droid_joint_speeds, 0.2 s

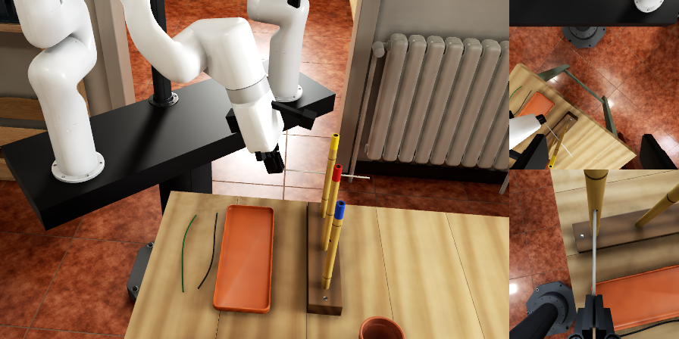R joints 40 -2 -11 131 5 31 -13, 511 -83 941, 28 20 -94, 60 -80 0, 2. L joints 55 -14 -16 94 -4 99 -141, 377 108 1188, 0 0 -100, 0 100 0, 89. Camera 1095 -595 1545, -61 49 -63, 60 80 3

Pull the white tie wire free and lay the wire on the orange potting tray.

[-0.04, -0.35, 0.01, 0.44, -0.10, -0.10, 0.04, 1.00, 0.00, 0.00, 0.00, 0.00, 0.00, 0.00, 0.00, 0.00]
